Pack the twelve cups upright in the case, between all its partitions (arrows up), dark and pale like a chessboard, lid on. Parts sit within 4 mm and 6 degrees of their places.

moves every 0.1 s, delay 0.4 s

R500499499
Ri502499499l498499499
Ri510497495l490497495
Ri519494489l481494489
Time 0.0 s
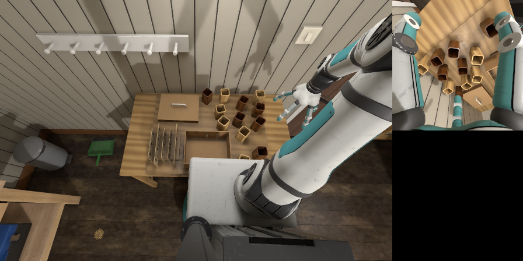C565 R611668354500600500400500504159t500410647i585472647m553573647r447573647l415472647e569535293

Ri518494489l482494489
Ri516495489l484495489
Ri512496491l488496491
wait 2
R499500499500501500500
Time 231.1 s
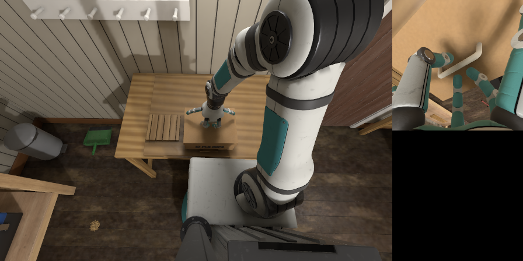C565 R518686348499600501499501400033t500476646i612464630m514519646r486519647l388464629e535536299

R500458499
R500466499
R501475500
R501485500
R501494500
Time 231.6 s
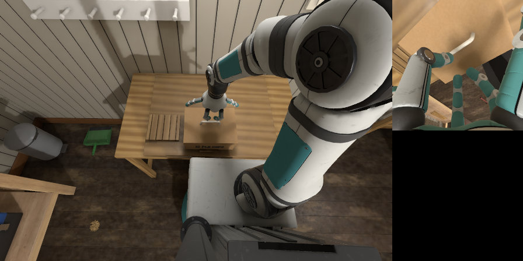C565 R518666348500600501499501400033t500476646i612464629m514519646r486519647l388464629e541529283

hold
hold
hold
hold
hold
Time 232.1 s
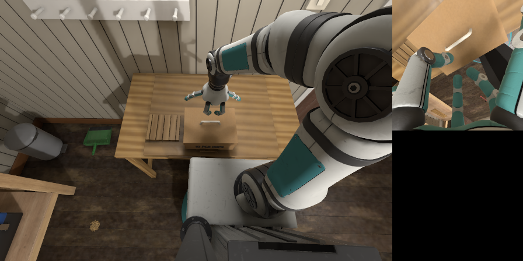C565 R518656348500600500499500400033t500476646i612463629m514519646r486519647l388464629e543528275

R501500500
hold
hold
hold
hold
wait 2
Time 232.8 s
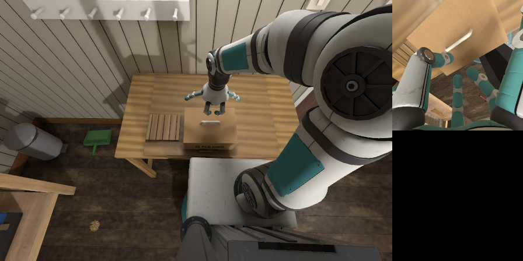C565 R518657349500600500499500400033t500476646i612463629m514519646r486519647l388464629e543528275

hold
hold
hold
hold
hold
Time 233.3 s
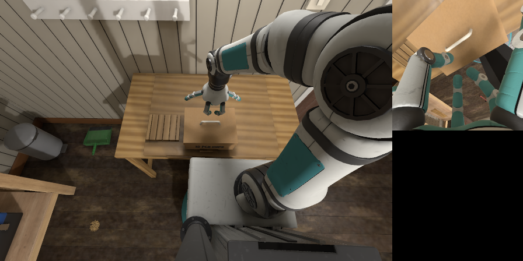C565 R518657349500600500499500400033t500476646i612463629m514519646r486519647l388464629e543528275

hold
hold
hold
hold
hold
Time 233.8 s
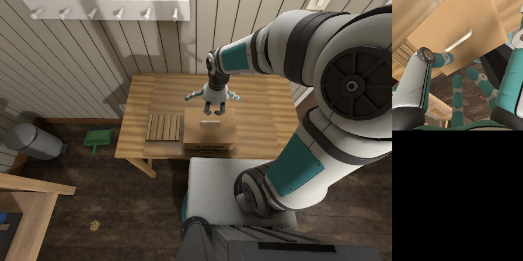C565 R518657349500600500499500400033t500476646i612463629m514519646r486519647l388464629e543528275

done
